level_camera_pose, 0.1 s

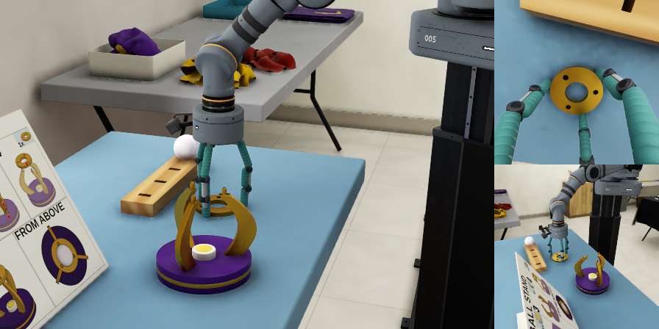R -50 602 1441, 0 100 0, -61 -1 79, 92. Camera 614, 1 34 94, 100 -2 0
R488651610500600500439499579092

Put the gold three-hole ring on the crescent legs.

R488650610499600500439499579083
